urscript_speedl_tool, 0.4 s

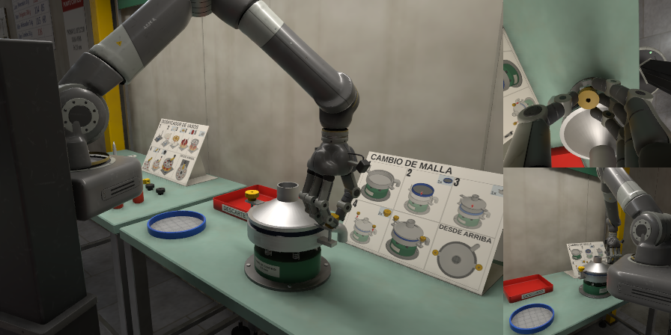R 184 347 880, 0 100 0, -89 -1 -46, 32, tips 0 -27 175, 30 16 175, 0 29 178, -30 17 175. Base. Camera 542, 0 25 97, 100 2 0

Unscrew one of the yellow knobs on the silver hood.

speedl(in_tool([0.001, -0.001, -0.001, 0.00, 0.00, -2.24]), a=5)
rq_move(225)
set_thumb([0.000, -0.026, 0.010])
set_index([0.000, 0.013, 0.004])
set_middle([0.000, 0.012, 0.004])
set_ring([0.000, 0.012, 0.004])
set_base([0.000, 0.000, 0.000])
